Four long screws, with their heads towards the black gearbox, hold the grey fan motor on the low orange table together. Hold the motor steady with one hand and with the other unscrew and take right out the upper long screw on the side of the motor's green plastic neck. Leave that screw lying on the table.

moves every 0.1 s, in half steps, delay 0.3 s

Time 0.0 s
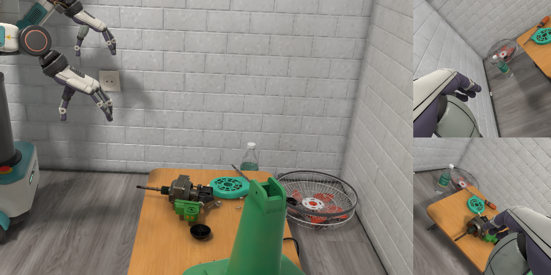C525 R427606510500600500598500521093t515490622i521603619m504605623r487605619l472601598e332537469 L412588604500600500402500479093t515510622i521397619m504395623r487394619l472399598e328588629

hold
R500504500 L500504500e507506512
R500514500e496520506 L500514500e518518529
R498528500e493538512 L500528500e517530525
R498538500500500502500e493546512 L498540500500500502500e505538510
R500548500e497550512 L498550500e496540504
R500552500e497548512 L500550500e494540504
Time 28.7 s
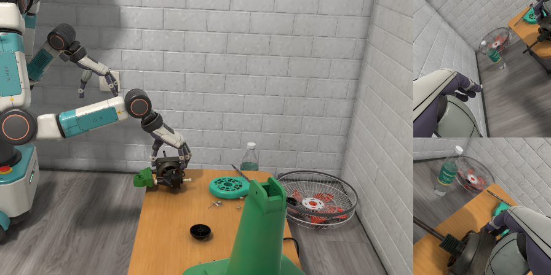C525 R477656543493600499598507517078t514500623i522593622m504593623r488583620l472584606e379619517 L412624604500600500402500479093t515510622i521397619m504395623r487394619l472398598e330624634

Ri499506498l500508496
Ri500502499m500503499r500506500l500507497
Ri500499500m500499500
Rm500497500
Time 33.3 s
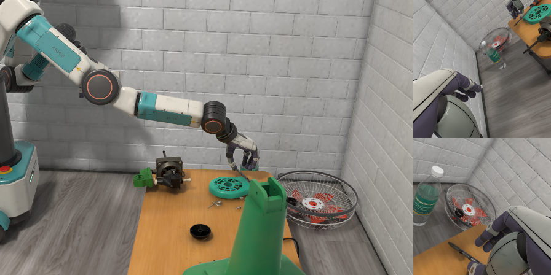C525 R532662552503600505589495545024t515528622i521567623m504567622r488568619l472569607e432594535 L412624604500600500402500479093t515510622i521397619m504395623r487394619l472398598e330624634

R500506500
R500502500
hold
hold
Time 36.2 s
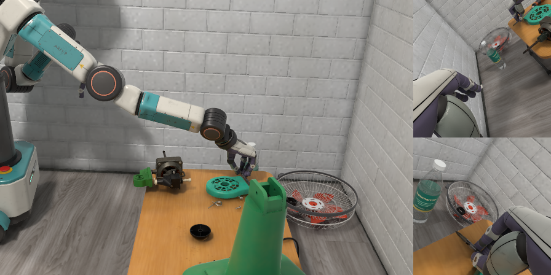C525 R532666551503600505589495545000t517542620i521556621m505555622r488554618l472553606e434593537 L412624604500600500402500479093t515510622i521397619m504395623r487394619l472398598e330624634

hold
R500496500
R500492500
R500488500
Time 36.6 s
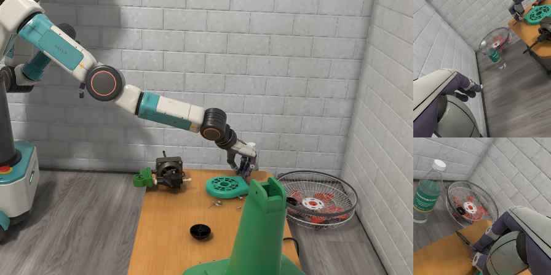C525 R532666551503600505589495545000t517541620i521556621m505555622r488554618l472553606e434593537 L412624604500600500402500479093t515510622i521397619m504395623r487394619l472399598e330624634

R500484500t504536475r501497499
R498480500
R498478500
R500478500
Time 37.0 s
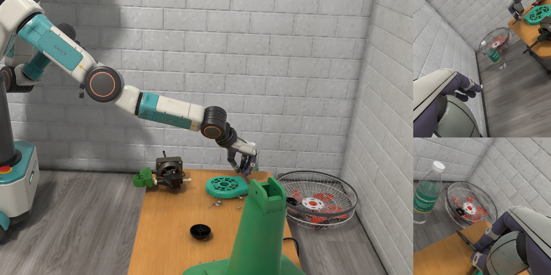C525 R532664551503600505589495545000t517541620i521556621m505555622r488554618l472553606e433593536 L412624604500600500402500479093t515510622i521397619m504395623r487394619l472399598e330624634

R500480500
R500486500
R500490500t503536476r500497499
hold
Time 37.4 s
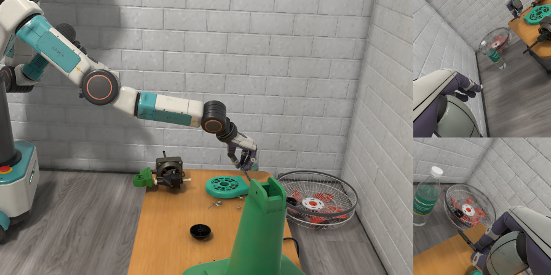C525 R532659552503600506589495545000t517541620i521556621m505555623r488553618l472553606e431595534 L412624604500600500402500479093t515510622i521397619m504395623r487394619l472398598e330624634

hold
hold
R502496498502500500500
R502492496504502502500
R504488492508504504500
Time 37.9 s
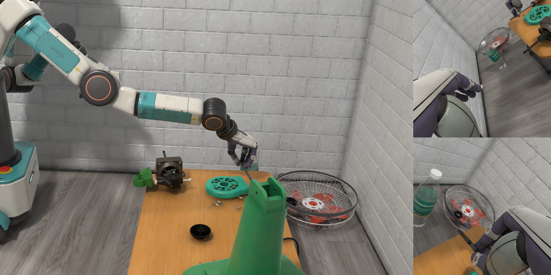C525 R532658552503600506589495545000t517541620i521556621m505555623r488552618l472553606e431595534 L412624604500600500402500479093t515510622i521397619m504395623r487394619l472398598e330624634

R505486488512504505500m500486492
R507482486514504507500
R507482486514504507500
R505482488514504505500m496485491
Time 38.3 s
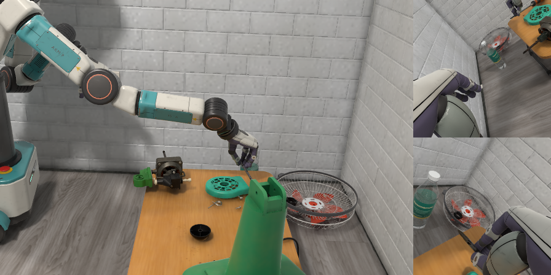C525 R533657551501600509590495543000t517541620i521556621m505555623r488552618l472553606e432594533 L412624604500600500402500479093t515510622i521397619m504395623r487394619l472398598e330624634

R501488486512506505500
R499490484508508504500
R493494482504508502500
R489498479502508500500
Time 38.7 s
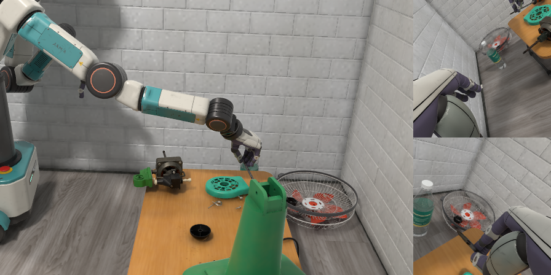C525 R534653548497598521592494540000t517541621i521556621m507555623r488552618l472553606e436588532 L412624604500600500402500479093t515510622i521397619m504395623r487394619l472399598e330624634

R489498481500508500500
R491496483500506500500
R491496483502506500500t503536477m499486492
R493496488502506500500
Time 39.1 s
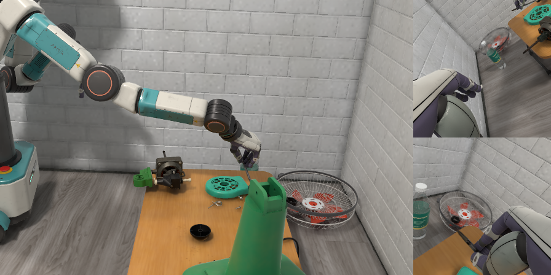C525 R533652544497597524594495534000t517541621i521556621m506555622r488552618l472553606e434591529 L412624604500600500402500479093t515510622i521397619m504395623r487394619l472399598e330624634

R496498494
R498498498m504490494r500499500
hold
hold
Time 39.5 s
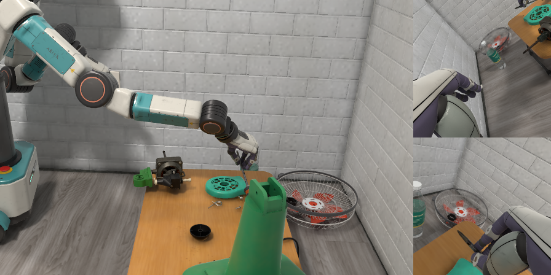C525 R531652541498597525595495530000t516541621i521556621m501554622r488552618l472553606e430594527 L412624604500600500402500479093t515510622i521397619m504395623r487394619l472398598e330624634

Rt503536477i498472486m501487493
hold
R498498498500502500500m499486492r500498499
R494498498500504500500i498473486m496484491
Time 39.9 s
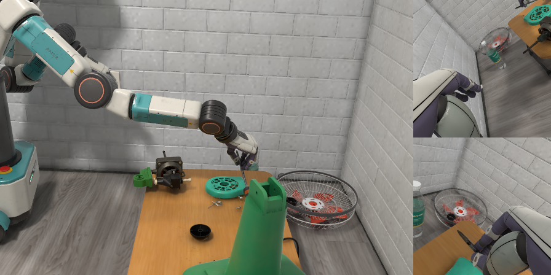C525 R531652541498597525595495530000t516541621i521556621m505555622r488552618l472553606e430595527 L412624604500600500402500479093t515510622i521397619m504395623r487394619l472398598e330624634

R488500493500506500500m498486492
R482500491500508500500m503490494
R479498489500510500500t503537476m500488493r500499500
R476498491500510500500i498475487m497486492
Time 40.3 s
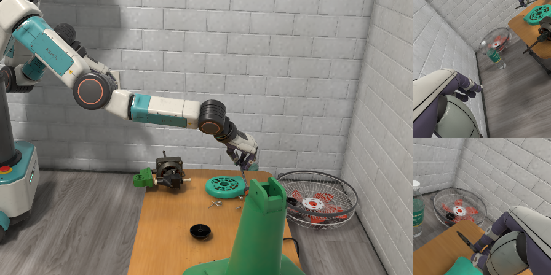C525 R530652540498597525596495528000t516540621i521555621m502554622r488552618l472553606e429596526 L412624604500600500402500479093t515510622i521397619m504395623r487394619l472398598e330624634

R476500493500510500500m500488494
R476502495498510500500
R478504497496508500500m497486492r501497499
R484506501496506500500
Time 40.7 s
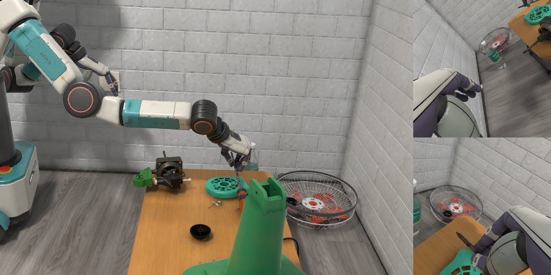C525 R526652538500597524598495521000t516540621i521554621m506554622r487553619l472553606e422601523 L412624604500600500402500479093t515510622i521397619m504395623r487394619l472399598e330624634

R490508503494504500500
R494512504492502500500
R498514504492502498500
R500514506492500498500
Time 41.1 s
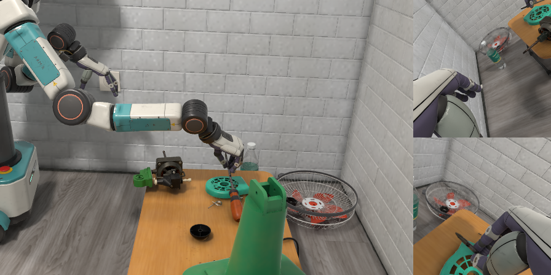C525 R521653538502598522599495515000t516540621i522554621m507554622r488553619l472553606e416606522 L412624604500600500402500479093t515510622i521397619m504395623r487394619l472399598e330624634

R500514506490500499500
R500516506490500499500
R500516506492500498500
R500514506492500498500
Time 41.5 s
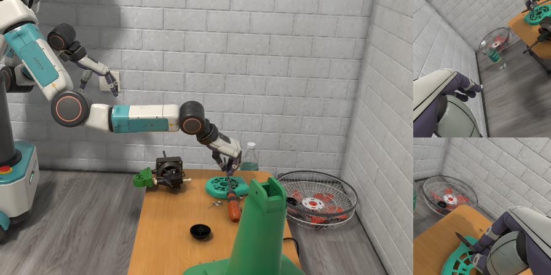C525 R521657538503599514599495515000t516540621i522554621m506554622r488553619l472553606e414607523 L412624604500600500402500479093t515510622i521397619m504395623r487394619l472399598e330624634

R498514504490500499500
R498512504492500500500
R500508504494500500500
R500506502496500500500
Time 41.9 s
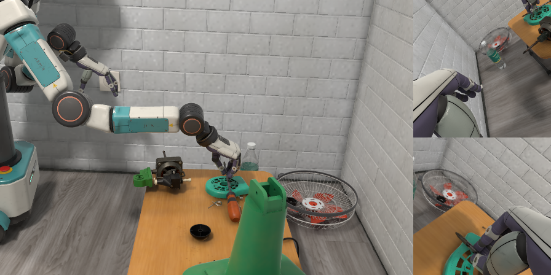C525 R521660539504600508599494515000t516540621i522554621m506554622r488552619l472553606e414608525 L412624604500600500402500479093t515510622i521397619m504395623r487394619l472398598e330624634

hold
hold
hold
hold
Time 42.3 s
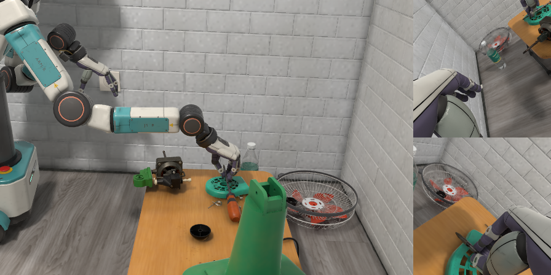C525 R521662540504600503599495515000t516540621i522554621m506554622r488552619l472553606e414608526 L412624604500600500402500479093t515510622i521397619m504395623r487394619l472399598e330624634

R500496500502504500500
R500496500504506500500
R498496500504508500500
R498498498504510500500t504538476i497476488m499487493
R500498498502510500500
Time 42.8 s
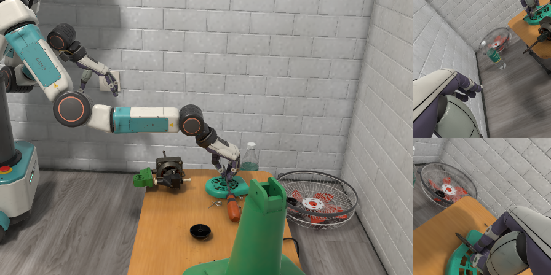C525 R521662540504600504599495513000t516540621i522554621m506554622r488552619l472553606e414609526 L412624604500600500402500479093t515510622i521397619m504395623r487394619l472398598e330624634

R500500500500510500500t505538475m500489494
R498500502500510500500m503495497
hold
R500500500498504500500t504538475i497475487m501491496
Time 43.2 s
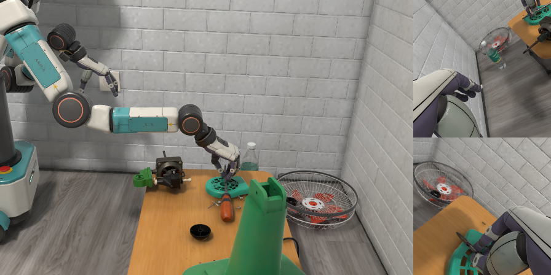C525 R521662540505600505600495507000t516540621i522554621m501553622r488551618l472553606e413609527 L412624604500600500402500479093t515510622i521397619m504395623r487394619l472398598e330624634

Rt504537476m501489495
hold
Rm501491495
Rm500490494
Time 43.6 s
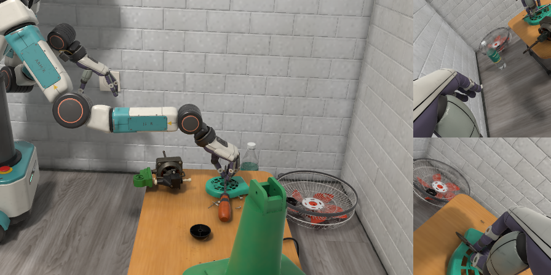C525 R520662540505600504600495502000t516540621i522554621m503554622r488552619l472553606e413610529 L412624604500600500402500479093t515510622i521397619m504395623r487394619l472398598e330624634

Rt502530483i498481491m500492496r500498499l501499500
Rt500511496i499493498m501497499r500499500l500500501
Rt500499500i500501500m501500500r500501500
Rm501501500l499502500
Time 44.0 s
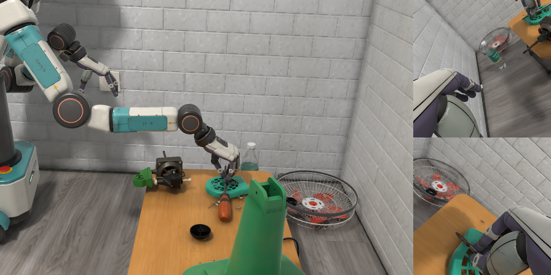C525 R520662540505600504600495502000t516540621i521554621m503554622r488552618l472553606e413610529 L412624604500600500402500479093t515510622i521397619m504395623r487394619l472398598e330624634

Rt500500499r500502500l500501500
Rt500500499i500501500m500501500
Rt500499499i500503500m500503499r500503500l499504500
Rt499495499i500507501m500507500r500507500l499508501
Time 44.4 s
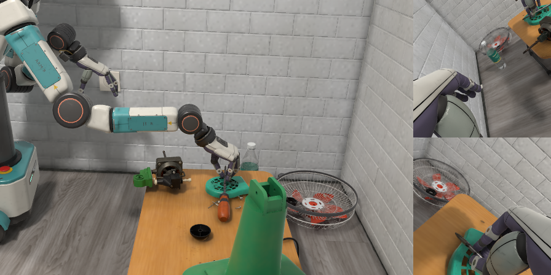C525 R520662540505600504600495502004t516537622i521556621m505555623r488553618l472554607e413610529 L412624604500600500402500479093t515510622i521397619m504395623r487394619l472398598e330624634

Rt499494500i500507501r500508501l500508501
Rt499496501i500504501m499504501l500508501
Rt499499501l501504500
Rr500502500
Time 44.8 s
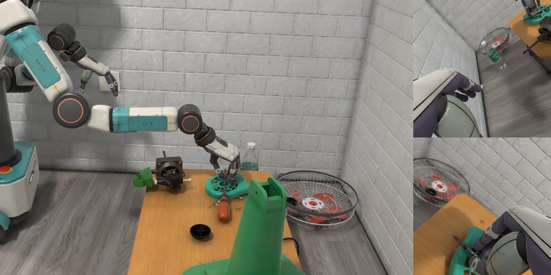C525 R520662540505600504600495502011t516534621i521560622m505560622r488558619l471559608e413610529 L412624604500600500402500479093t515510622i521397619m504395623r487394619l472398598e330624634

Rt500501500m500501500l501501500
hold
R500496500
R500488500
R500480500
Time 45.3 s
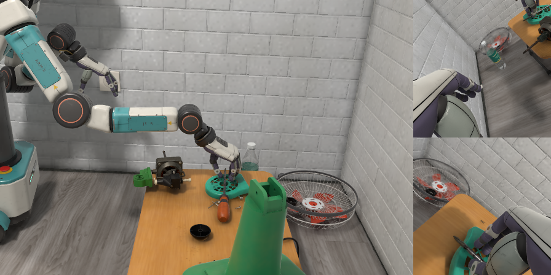C525 R520662540505600504600495502016t515531622i521563623m504563623r488563619l472565608e413610529 L412624604500600500402500479093t515510622i521397619m504395623r487394619l472399598e330624634

R500472500
R500468500
R498478500
R498492500
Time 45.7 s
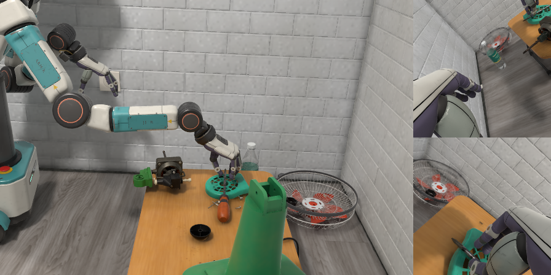C525 R520660540505600504600495502016t515532622i521563623m504563623r488564619l472565608e413610528 L412624604500600500402500479093t515510622i521397619m504395623r487394619l472398598e330624634

hold
hold
R500496492t500497500i500503500m500503500r500503500l500504500
R499492482t500493500i500507500m500507500r500507500l500507500
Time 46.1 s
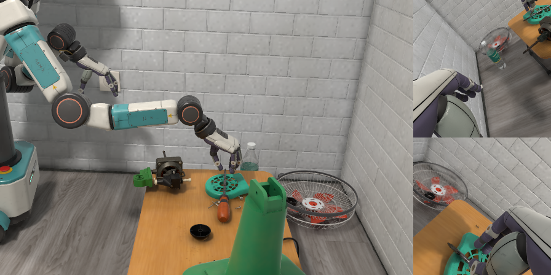C525 R520656540505600504600495502016t515532622i521563623m504563623r488564619l472565608e412610527 L412624604500600500402500479093t515510622i521397619m504395623r487394619l472399598e330624634

R498490466t500490500i500510500m500510500r500510500l500510499
R496490454502500500500t500489500i500511500m500511500r500511500l500510499
R495494444504502500500t500490500i500510499m500509500r500509500l500509499
R493500438504504502500
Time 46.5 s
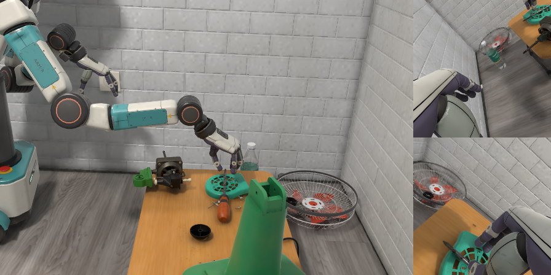C525 R520655537505600504600495502025t515528622i521568623m504568623r488568619l472570608e412610526 L412624604500600500402500479093t515510622i521397619m504395623r487394619l472398598e330624634

R493504436504506502500
R496504434504506502500m500501500
R496506434506506502500
R495506436506506504500
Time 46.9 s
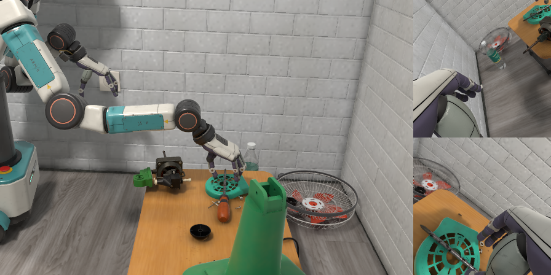C525 R519654524504600506600496500047t515517622i521579623m504578623r488579619l472580607e412608520 L412624604500600500402500479093t515510622i521397619m504395623r487394619l472398598e330624634

R493506440504506504500
R495504446504504502500
R496504460
R497502476502502500500
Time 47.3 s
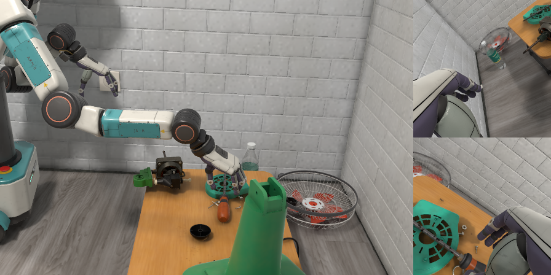C525 R518656510502599510600499495048t515516622i522579623m504579623r488579619l472581607e412605514 L412624604500600500402500479093t515510622i521397619m504395623r487394619l472398598e330624634

R499500490
hold
hold
R500498500
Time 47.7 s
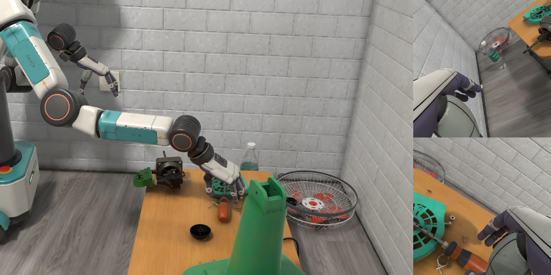C525 R517657502501599512600500493048t515516622i522579623m504579623r488579619l472581607e413603511 L412624604500600500402500479093t515510622i521397619m504395623r487394619l472398598e330624634

hold
R500502500
R500508498498500500500
R500518498496500502500
R500524496494500502500
R500526496494498500500
